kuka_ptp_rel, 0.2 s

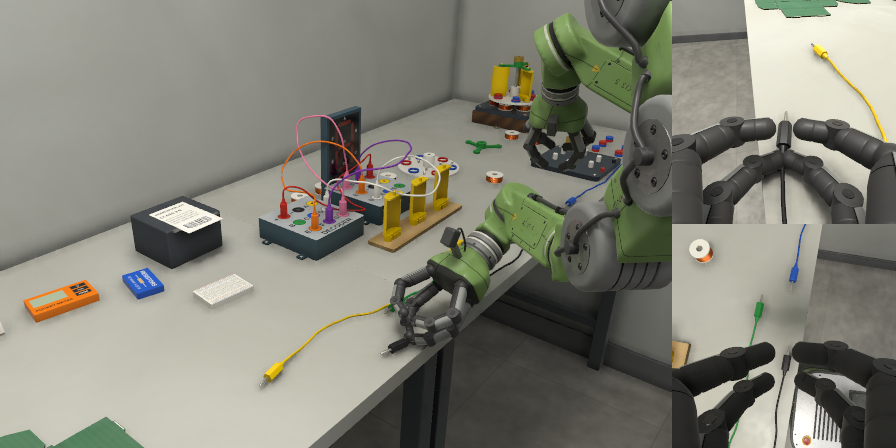R joints -11 -67 78 105 88 149 -71, 296 -275 158, 7 -46 -88, -99 -14 0, 11, tips 18 -14 131, 18 14 130, -18 17 147, -18 -17 146. L joints -49 -42 66 54 68 147 -32, 323 198 27, 23 85 -48, 96 -26 -1, 12, tips 18 14 131, 18 -14 130, -18 -6 143, -18 6 144. Torso joints 721. Base. Camera -45 869 560, 54 -72 -43, -80 -60 0

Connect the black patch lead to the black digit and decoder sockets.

R: GRIP(11.6)
L: PTP_REL {A1 0.12, A2 0.10, A3 -0.12, A4 0.03, A5 0.09, A6 -0.18, A7 0.05}
L: GRIP(12.0)
